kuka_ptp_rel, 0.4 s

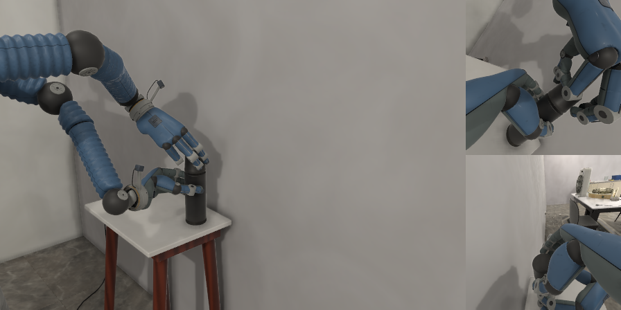R joints 94 -8 58 64 66 90 -3, 839 -10 929, 58 2 -82, 4 -100 0, 83, tips 26 20 198, 42 129 200, 11 129 200, -19 65 106. L joints 70 -11 48 57 19 94 36, 836 -8 826, 97 -14 -21, -15 -99 -1, 66, tips 27 -26 198, 36 -117 199, 6 -119 200, -21 -117 194. Torso joints 314. Camera 286 -1390 1441, 43 84 -32, 89 -45 1

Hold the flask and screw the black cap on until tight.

R: PTP_REL {A1 1.27, A2 2.26, A3 -0.79, A4 4.58, A5 -2.21, A6 -2.96, A7 -0.89}
R: GRIP(83.1)
L: PTP_REL {A1 1.09, A2 1.45, A3 -0.90, A4 2.97, A5 -1.42, A6 -1.08, A7 0.83}
L: GRIP(52.0)
